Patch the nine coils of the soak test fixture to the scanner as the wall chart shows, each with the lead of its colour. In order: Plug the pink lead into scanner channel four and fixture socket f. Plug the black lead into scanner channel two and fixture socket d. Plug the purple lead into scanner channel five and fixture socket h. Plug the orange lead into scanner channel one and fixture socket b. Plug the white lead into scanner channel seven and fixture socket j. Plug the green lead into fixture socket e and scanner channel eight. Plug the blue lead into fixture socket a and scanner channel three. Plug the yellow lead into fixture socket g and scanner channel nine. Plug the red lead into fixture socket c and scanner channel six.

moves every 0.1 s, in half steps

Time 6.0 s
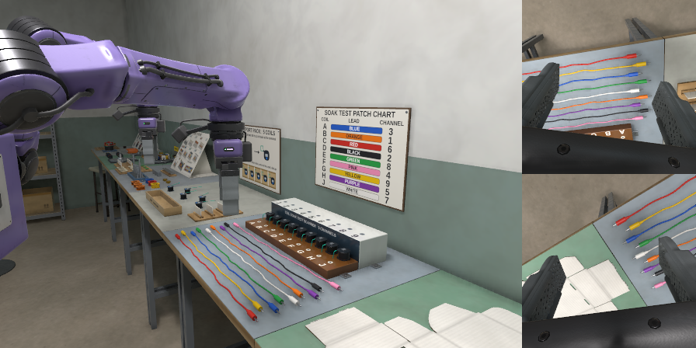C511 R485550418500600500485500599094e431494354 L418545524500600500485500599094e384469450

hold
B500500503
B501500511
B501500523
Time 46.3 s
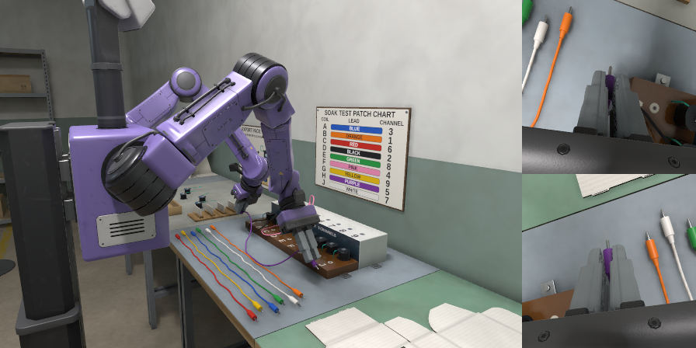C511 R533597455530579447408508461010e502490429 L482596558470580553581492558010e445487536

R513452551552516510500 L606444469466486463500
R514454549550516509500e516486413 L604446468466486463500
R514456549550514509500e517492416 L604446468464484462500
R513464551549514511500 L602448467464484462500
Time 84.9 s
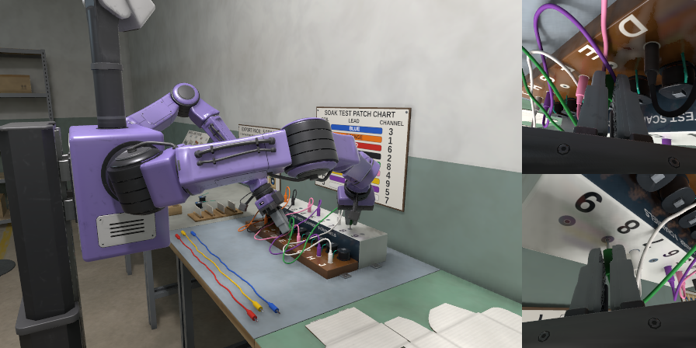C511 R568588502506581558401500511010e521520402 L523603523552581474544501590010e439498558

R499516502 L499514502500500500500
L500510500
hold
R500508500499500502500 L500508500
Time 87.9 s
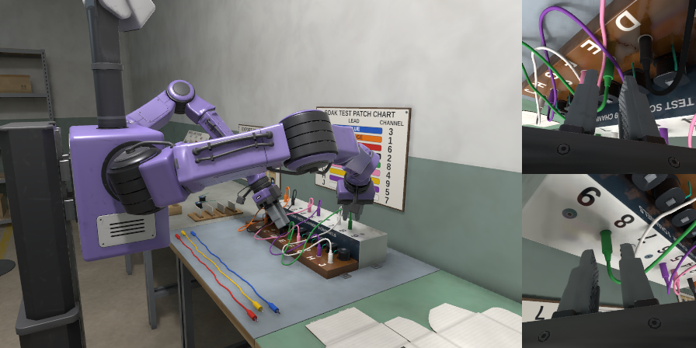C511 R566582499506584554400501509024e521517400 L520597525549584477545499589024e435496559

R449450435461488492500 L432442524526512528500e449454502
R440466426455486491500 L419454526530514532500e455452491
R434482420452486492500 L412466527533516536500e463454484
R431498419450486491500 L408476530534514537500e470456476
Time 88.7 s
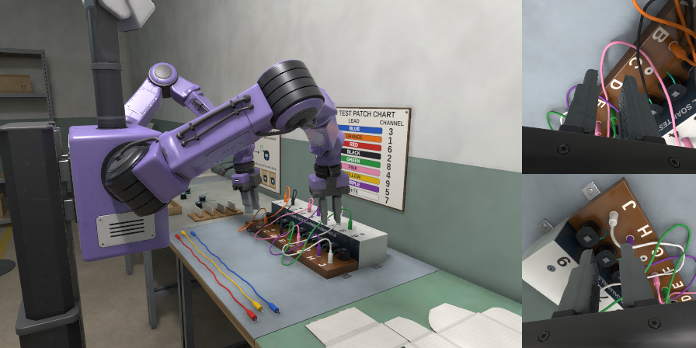C511 R548580477510599513401511492024e513498397 L495588533517599501559489580024e424482555

R431546421450486491508e483468523 L402508533535514540508
R432546419450486491500 L402510533536514538500
R432546419450486491500 L405510532534514537500
R432542419450486491500 L405512532534514537500e516482454
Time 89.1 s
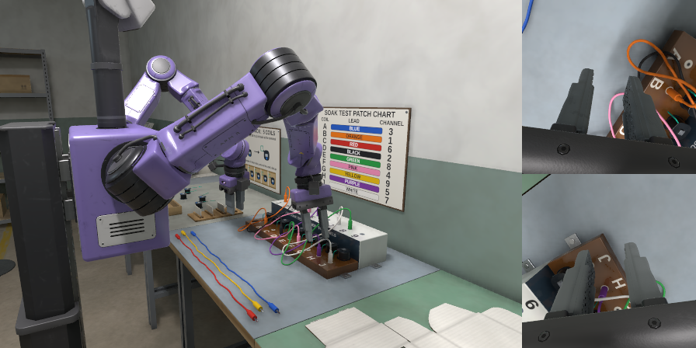C511 R536587464516598485403513480032e510493401 L479590539496598521568487572032e424478548

R431538421450486491500 L405516532534514537500e523488453
R430532420450484491500 L405520532534514537500
R428530419450484491500e477478558 L405522532534516537500
R429526418451484489500e476480564 L407524531534516537500
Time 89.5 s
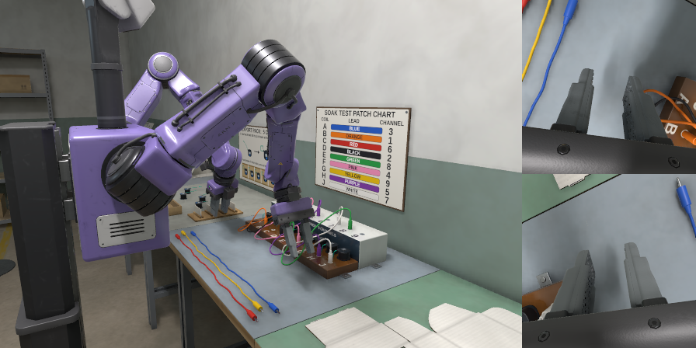C511 R527592453522591464405511470032e507489409 L466593543482591537575488565032e428476541

R429526418451486489500e475486571 L406524530534514537500
R429524418451486489500e474492581 L407524531534514537500
R431526421450486491500 L410526531534514537500
R436528426450486491500 L416528529534514537500
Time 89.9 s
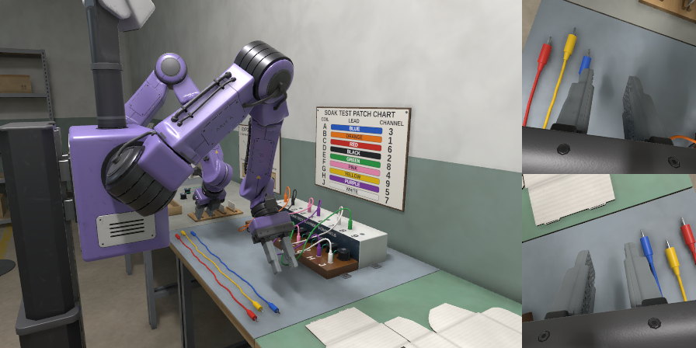C511 R514597439531575442409507459032e503487420 L450597549467576557583493556032e436477531

R447534439455486491500 L430534523531514535500
R461540455461488492500 L450540516528512532500e579564452
R476540473469490494500 L470540509521510523500e568566476
R487536486479494497500 L486536504515508515500e549558497
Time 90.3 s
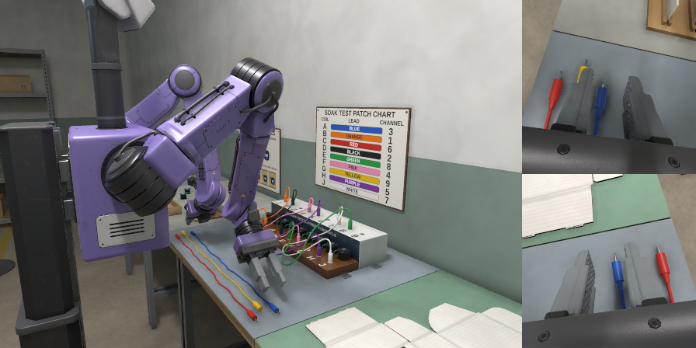C511 R508602432538560430412501453032e499492436 L442603551461560569587499550032e448486523

R496526495 L495526502507504508500e530538507
Le514522508
R498506499498500499500
hold
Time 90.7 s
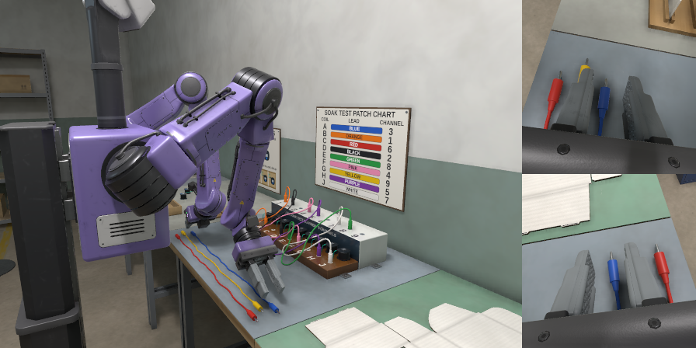C511 R508605432539558428412500452032e499496441 L442605552460558571587500549032e452491524

hold
hold
R502514501500498500487 L500514500502500501487e509516512
R503528499 L501528498e517532523
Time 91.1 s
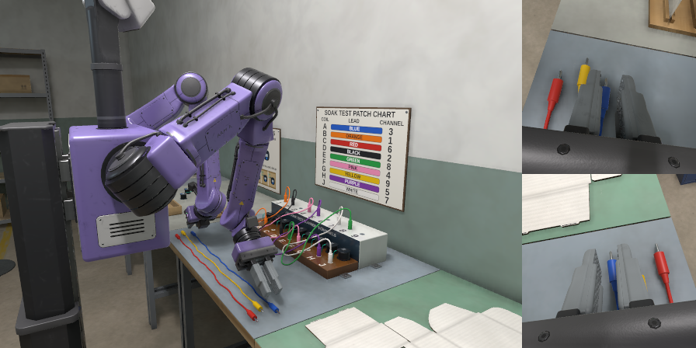C511 R508606432539558428412500452019e499496441 L442606552460558571587500549019e452491524

R503540499500496500500 L499538497e523542524
R502540501 L500538500e521540516
R500532500 L500530500e517530507
R498522499 L500522500e512520502
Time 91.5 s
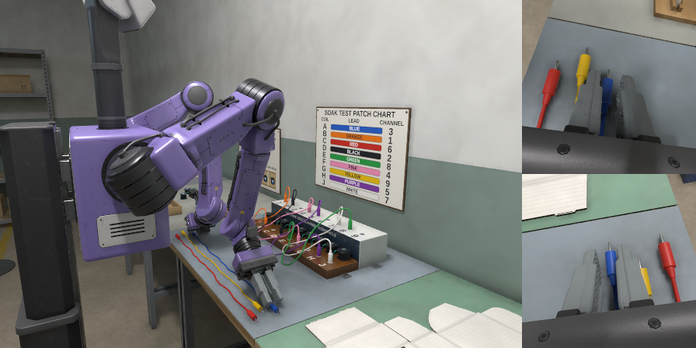C511 R508612432540557429413500451019e500502444 L442612552460557571587500549019e455497527

Le507512499
hold
R500502500
hold
R500500500500500500481 L500500500500502500481
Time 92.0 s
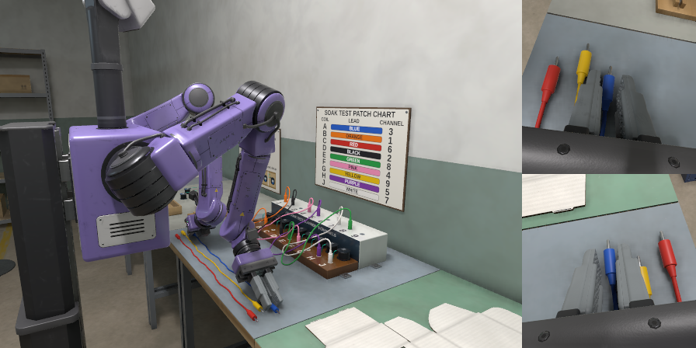C511 R508613432540557429413500451019e501503444 L442613551460557571587500549019e456499527

hold
hold
hold
R499494502 L501494498
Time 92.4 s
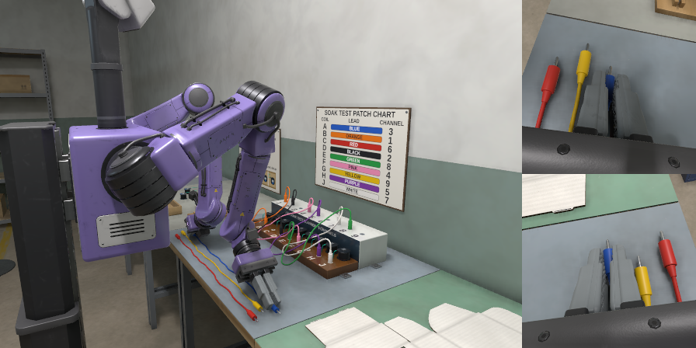C511 R508613432540557429413500451010e501503444 L442613551460557572588500548010e456499527

R498486504 L502484496
R496468511504502500500 L506468494497498496500
R496450523510504503500e497454464 L510452490493496492500
R501438544520506504500e498440446 L520442493486492483500
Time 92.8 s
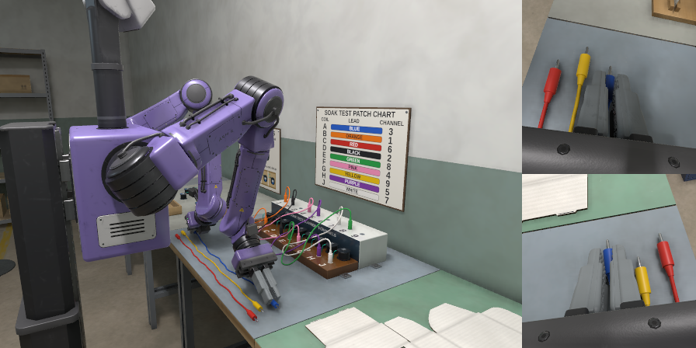C511 R508609433540559430413501451010e500499443 L442609551461559571587500549010e454495527

R509436571528510506500e502442437 L531438497480490478500
R518440596535512508500e504452438 L544442503476490473500
R525446616539512508500e507466447 L552450510472488471500
R530450628541512509500e509480455 L558456516471488470500
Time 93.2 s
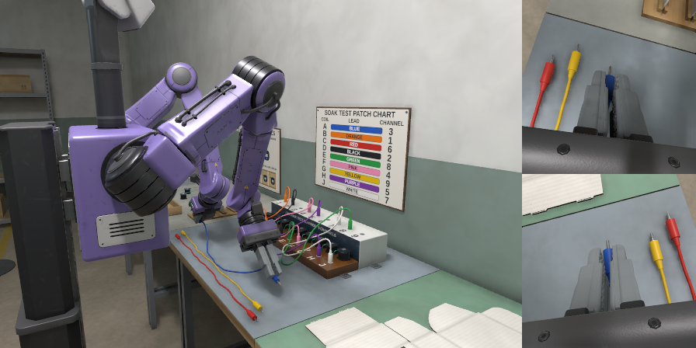C511 R510600446534571438410505457010e500491433 L448600550465571561584495554010e441483535

R532454632544512508500e510490465 L558458518470488468500
R532454632544514508500e513496473 L558458518470488468500
R532454632544514508500e513502480 L557458517470488468500
R532454632543514510500 L558458516472488468500
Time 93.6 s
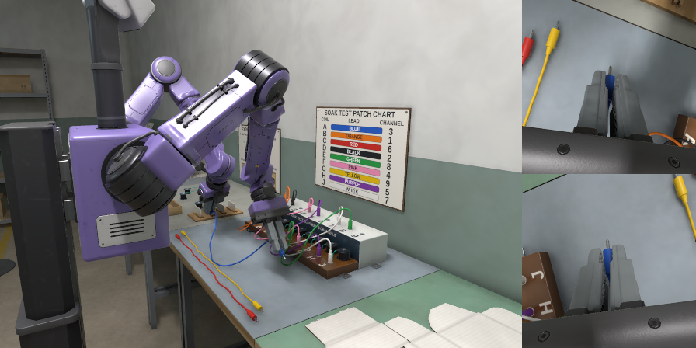C511 R515592466526585454407510465010e502490429 L457593553475585546579490560010e426478547

R532456632543512510500 L557460517472486468500e414504565
R533456630544512511500 L558462518472486468500
R533456630545512509500 L558464518470486468500
R532458629545514509500 L558472518470488468500
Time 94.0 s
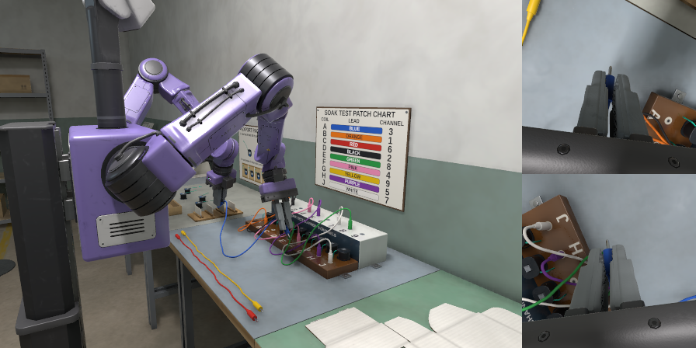C511 R520586486519594473404512474010e504492428 L466587556487594531572488568010e414479556

R532458629544514508500e512528516 L560480519470488468500
R532460629544514508500e512532520 L562488520470488468500
R533460630544512508500e512536525 L564494521470488468500
R533462630544512508500e509536530 L564496521470488468500
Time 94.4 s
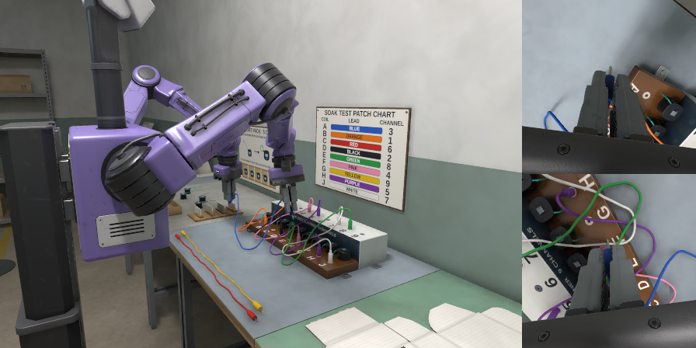C511 R525579506514599494402512484010e505497431 L475585559502599514566488574010e405484565

R531462631544512508500e504538534 L562498520470486468500
R532464629545514509500e503542540 L562500520470486468500
R529468630545514509500e499546543 L562502520470486468500
R532476629545514509500 L562506520472488468500
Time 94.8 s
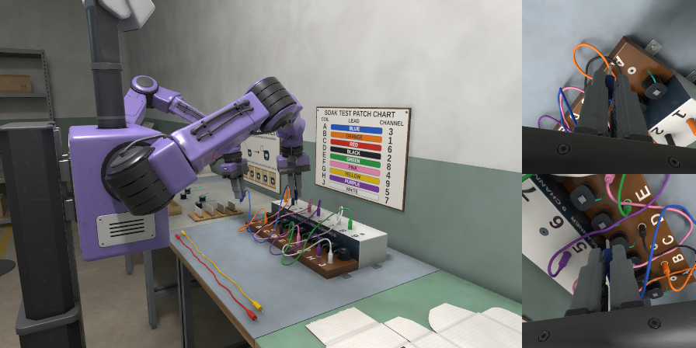C511 R530573526509598516401510494010e506503437 L485585562518598499558490581010e401492572

R531488631544514508500 L560510519472488468500
R530504628544514508500 L557516520470488468500
R529516626544514508500 L554522518470486468500
R524530609544512508500 L547530519470486468500
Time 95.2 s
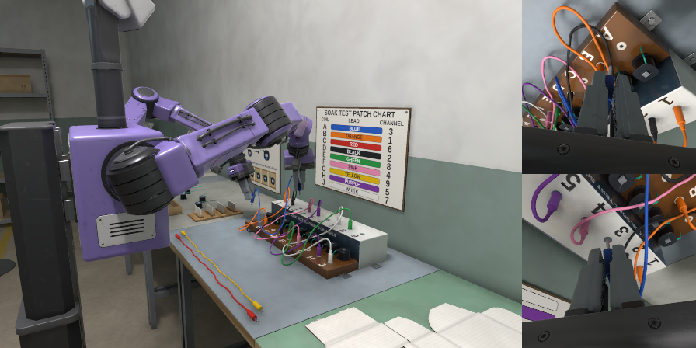C511 R535572545506593537400506503010e504513446 L494587564535593485551494586010e399501577

R519542586542512507500 L535540515473488469500
R513554555536510506500 L523550513476490473500
R507564529529508505500 L510558508482492479500
R503562511519506503500 L503558504
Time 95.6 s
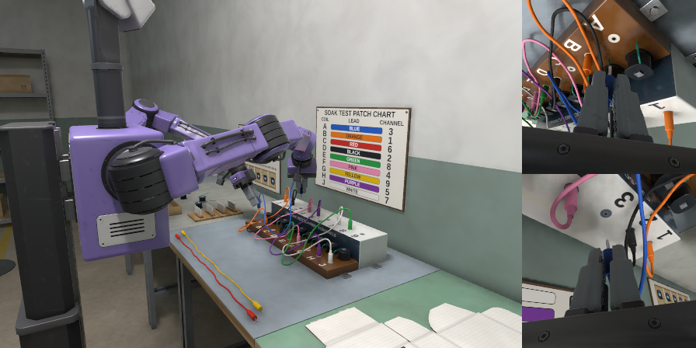C511 R538579557506584554400501509010e504521449 L499594567549584476546499589010e396511582

R499552502 L499548502495496493500
R498534499 L500534500
R498520499
hold
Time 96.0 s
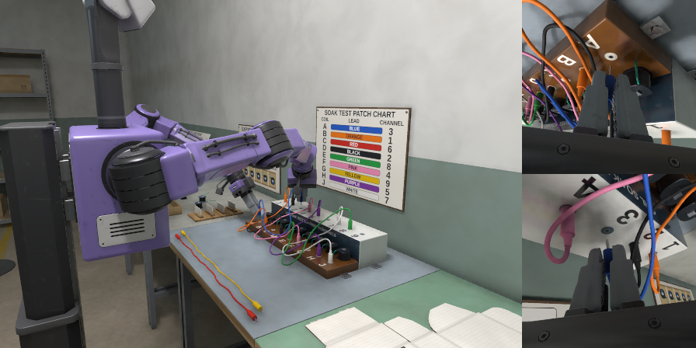C511 R538585557506581558401500511010e506524448 L499600567552582475544500590010e397515583

hold
hold
hold
R498504499 L500504500
R498508499501500498500 L498508499498500499500
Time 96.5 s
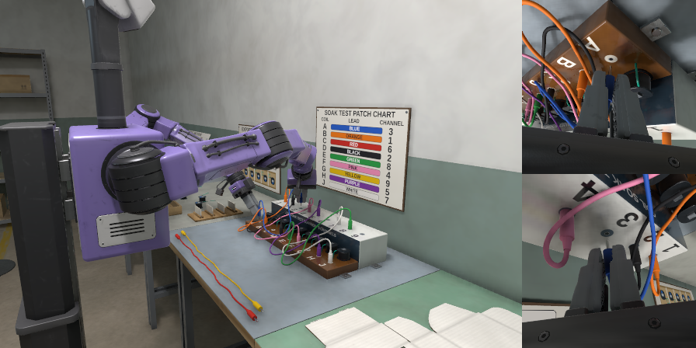C511 R538586557506581558401500511010e506524448 L499601567552582475544500590010e397515583

R498510499 L498512499
R498512499 L498512499
R500514500 L500516500
R501520498 L500520500
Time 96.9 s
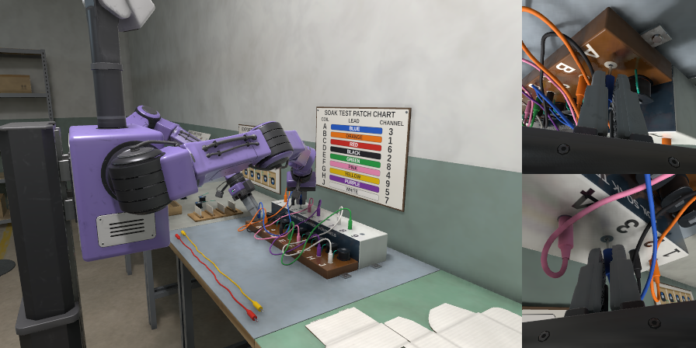C511 R538588557507581558401500511010e506525448 L499603567552581474544500590010e397516583

R501526498 L501526498
R500532500 L501532498
R500542500 L500542500
R500548500e500532504 L500548500
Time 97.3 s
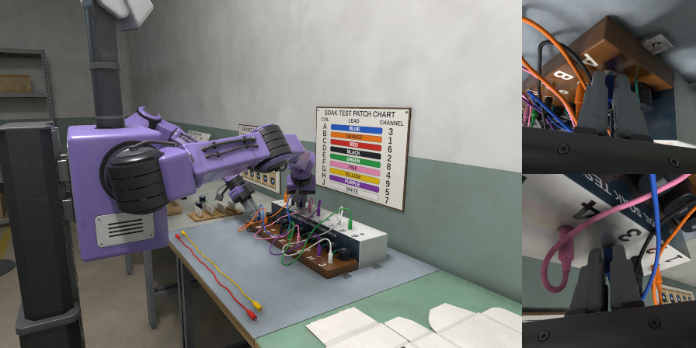C511 R538590557507580560401501511010e506526448 L499605567554580474544499590010e398517583

R500544500 L500544500
L500540500
R500522500 L499520502
R500508500 L499508502
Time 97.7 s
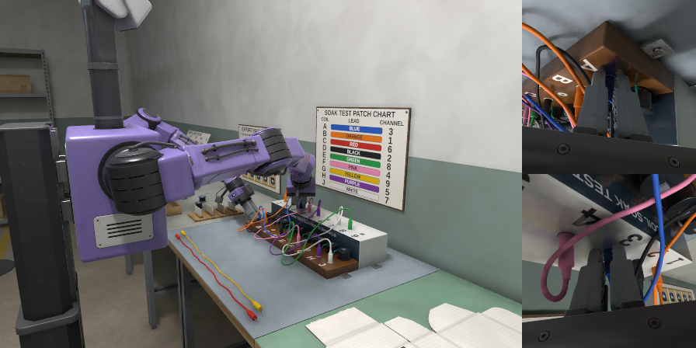C511 R538592557508579561401501511010e507528448 L499607567555579474544499590010e398519584

R500502500 L499500502
R500498500 L500496500
hold
hold
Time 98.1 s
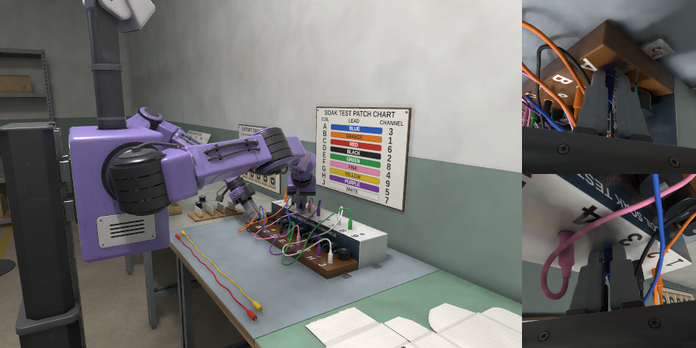C511 R538592557506581558401500511010e506527448 L499607567552581474544500590010e399518583

hold
hold
L498496499
R499496497
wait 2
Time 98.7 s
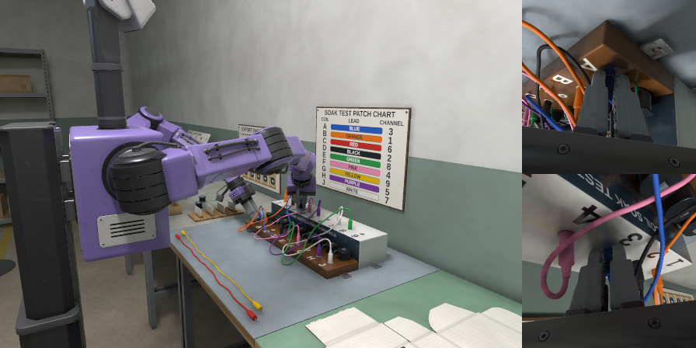C511 R538592557506581558401500511010e506527448 L499607567552581474544500590010e399517583

hold
R499496497500500500514 L498496499500500500514
hold
hold
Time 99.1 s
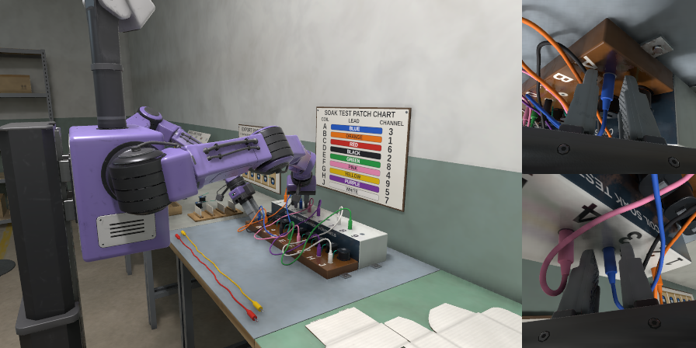C511 R538591557507581558401500511024e506527448 L499606567552581474544500590024e399517583

hold
R500498500 L500500500
R499488497 L496488503e490504501
R498470492 L494472503502500501500e479496500
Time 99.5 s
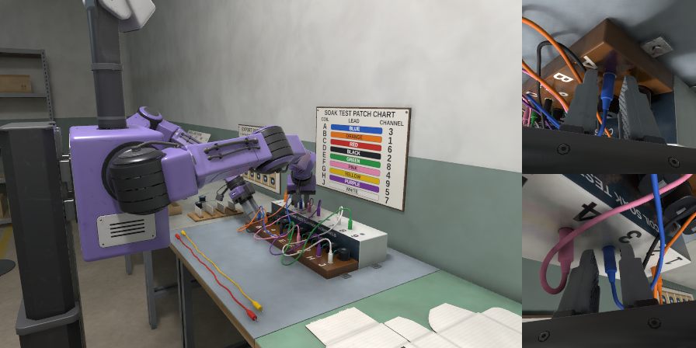C511 R538590557506581558401500511024e506527448 L499605567552581474544500590024e398517583

R496448477494498499500 L484448505504502505500
R492432461488496498500 L476430503509504509500
R482432433475492495500 L462428498517508519500
R473442408465490492500 L451434494525510525500
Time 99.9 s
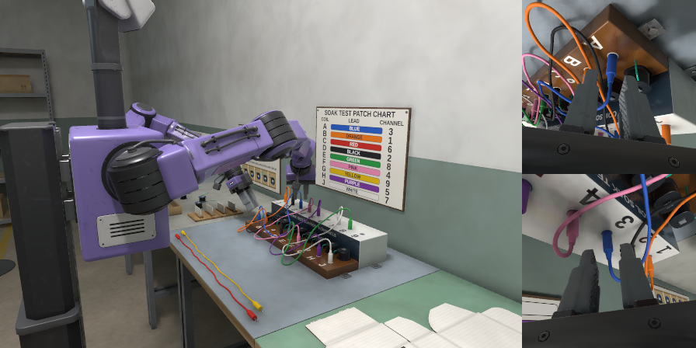C511 R536581551506585552400502508024e507519444 L495596567547585477546498589024e394514582

R464458382457488490500 L439448487530512532500
R460472366453486490500e503416440 L431460485533514536500
R457490358450486491500 L427470483533514536500
R456506355450486491500 L425480484534516537500e508434468
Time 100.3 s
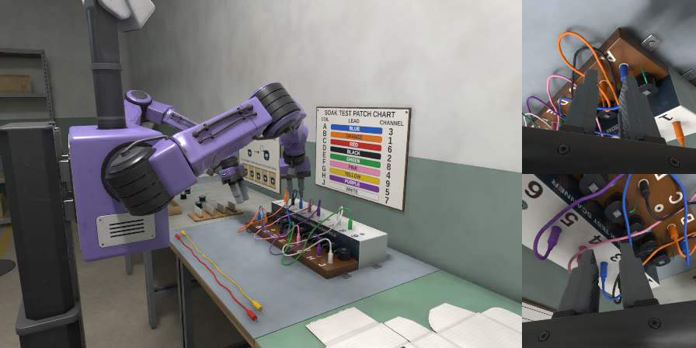C511 R530576531508595531400509500024e508505435 L485589565530595490553492584024e392503578

R456522355450486491500 L424490481534514537500
R455534357450484491500 L423500483534516537500
R455542357448484492500 L421506482534514537500
R457546358448486492508e487466479 L421508482534514537508
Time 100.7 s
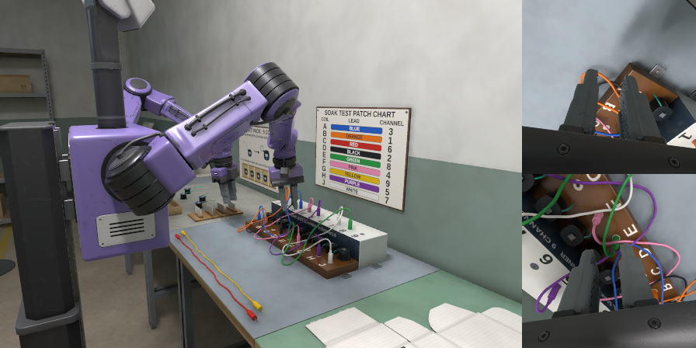C511 R523581509512599507401512489028e506496429 L473589562512599506562488578028e395493573

R457548358448486490500 L421508482534514537500
R458548356448486490500 L421508482534514537500e546446450
R456544355448484490500 L422510480533514539500e553452449
R456542355448486490500 L422512480533514539500
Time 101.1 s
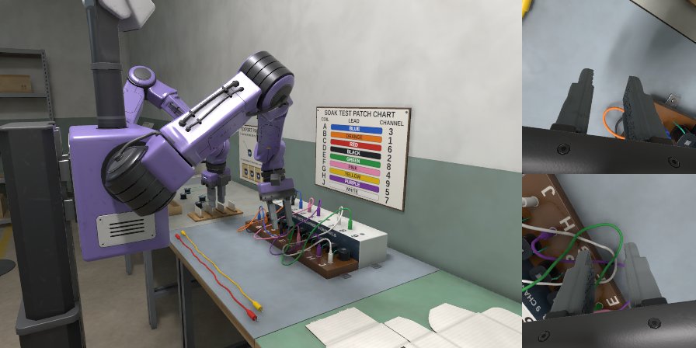C511 R516588488517597482403513479032e504491426 L461590560493597524570487571032e401484565

R456536355448486490500 L424516481534514537500
R456532355450486491500 L426520482534516537500
R455528354450486491500e476480514 L426522482533516536500
R455528354450486491500e475486521 L426524482533516536500e595490438
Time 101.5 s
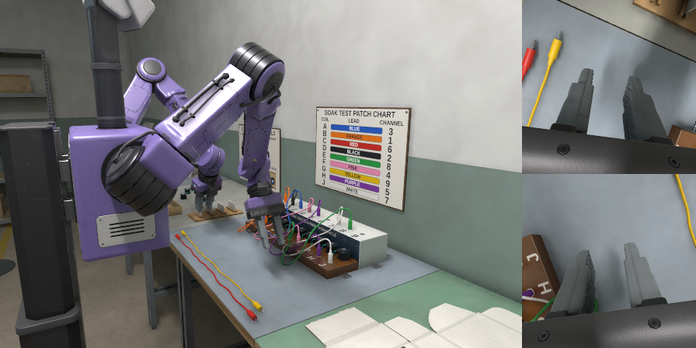C511 R510593469523590462405512470032e500487427 L451593557480589540577489563032e413478555

R455526354448486490500e476492528 L426524482533514536500e601500437
R456526355448484490500 L426526482533514536500e608512432
R457528362448486490500 L430528482533514536500e617526425
R462530374450486491500 L438530484533514536500e620542422
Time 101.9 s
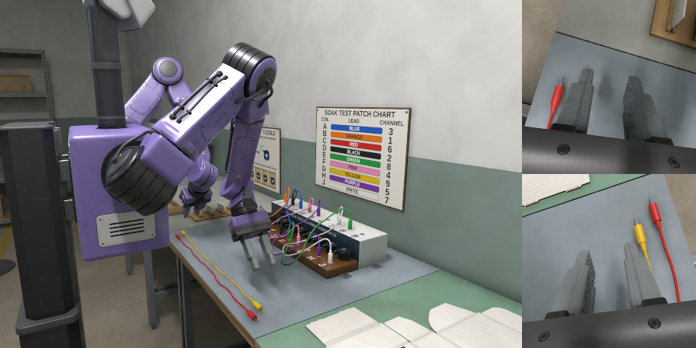C511 R502597444533573440409507459032e496486432 L438597554466573559584494555032e429479545

R471538404455488491500 L452536487530512532500
R481542435463488493500 L468540492526512528500
R489538466473492494500e495552563 L482540495517508519500
R494532485483494498500e506546540 L492534498510506510500
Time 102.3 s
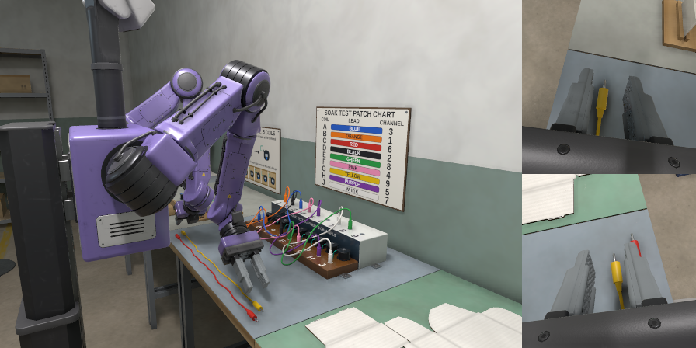C511 R499603434539559429412501453032e493492444 L433603553461559570587500549032e446488534

L497520501504502505500
L498510499
R498504499
hold
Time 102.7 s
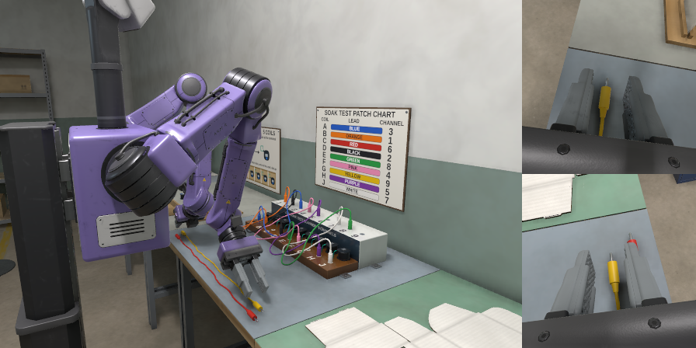C511 R499605433540557428412500452032e494496446 L432605553460558571587500549032e450491532

hold
hold
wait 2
R502514501500500500487e516518500 L501514503502500501487
R502526501e528536499 L501528503502502501500
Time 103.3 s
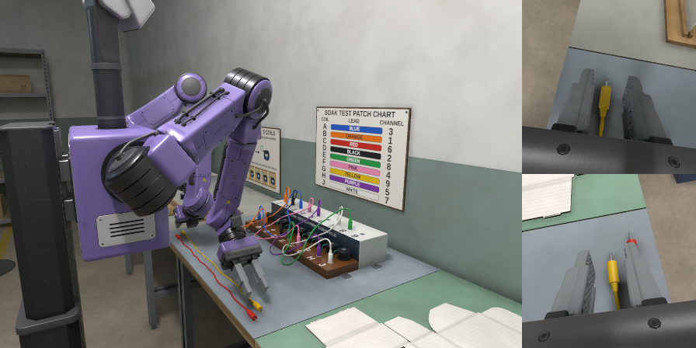C511 R499606433540558428412500452030e495496446 L433605553460558571587500549019e450492532

R502538501e530544503 L501538503
R500538500e521542507 L500538500
R500530500 L500530500
R498520499 L500522500
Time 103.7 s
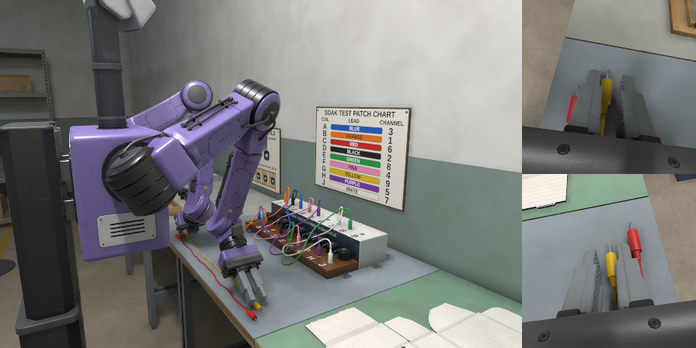C511 R499611434539557428412500452019e498503447 L433611553461557572588500548019e454497532

hold
R500506500
hold
hold
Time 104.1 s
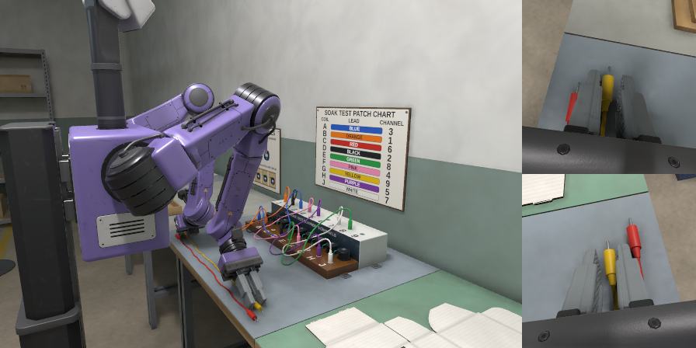C511 R499613434540557428412500452019e499504447 L433613553461557572588500548019e455499531

hold
R500500500500500500481 L498500499500500500481
hold
hold
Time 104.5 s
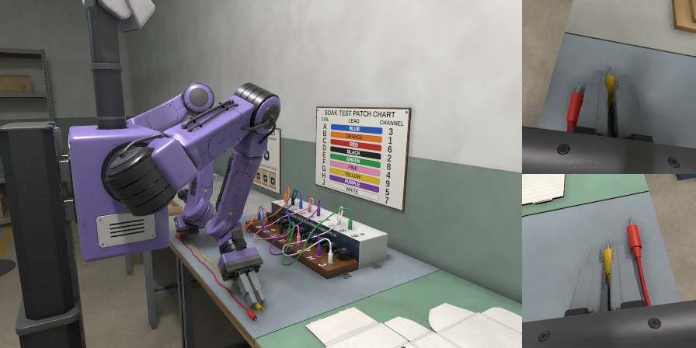C511 R499613434540557428412500452010e499504447 L433613553461557572588500548010e455499531

L500500500
R499494502 L501494498
R498486504 L502486496
R498468508504502500500 L508470490497498496500
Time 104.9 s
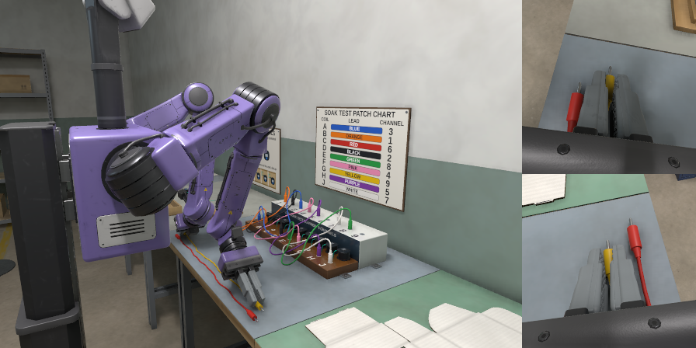C511 R499612434540558428412500452010e499503447 L433612553461557572588500548010e455498531

R500450516511504501500 L518452485493496492500e456442517
R514438528520506504500 L537438475485494485500
R532434541531510506500 L560436465479490477500
R554438550539512508500e528440387 L581440456472488471500
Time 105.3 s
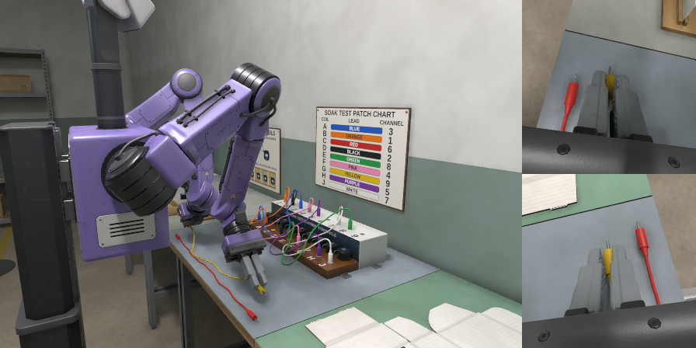C511 R500604437537564433411503454010e499494440 L437604550463564567586498550010e446488534

R572444560544514508500e532454379 L601446448470486468500
R582448563545514509500e534470380 L612450445468486467500
R587450566545514509500e530482387 L618452444468486467500
R589448567545512509500e526492395 L618452444468486467500
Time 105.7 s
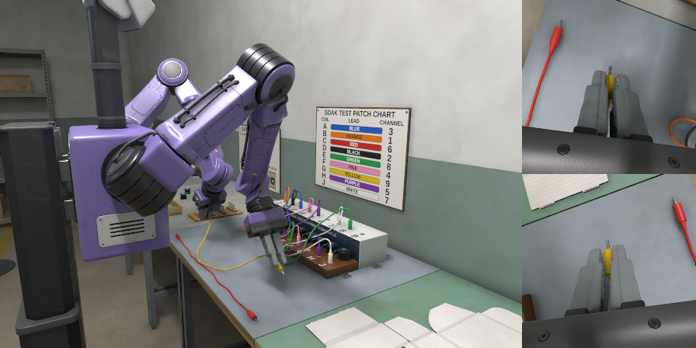C511 R512595447529580447408508462010e503488421 L453596542470580553581492558010e435481541

R587450566545512509500e523502403 L618454444466486466500
R587450566545514509500e523510412 L618456444466486466500
R588450564546514507500 L618458444467486464500
R588452564548514508500 L618462444467486464500
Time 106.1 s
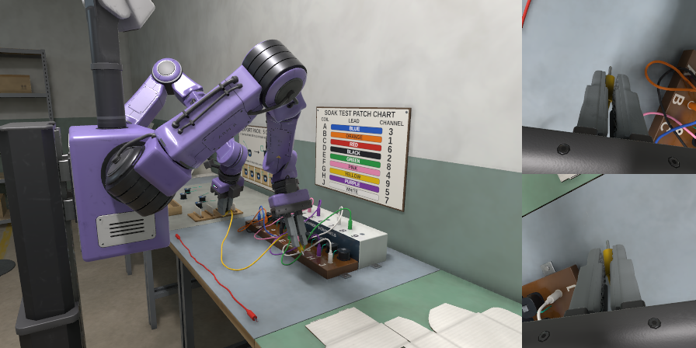C511 R527587458520593469404512473010e507489407 L474588532484593534574488566010e430480545

R588454564548514508500 L619470442467486464500e503518524
R589454563547514510500 L619480442467488464500e513526523
R589454563545514509500 L619490442466486466500e522532521
R589456563545514509500 L619496445466486466500e528532515
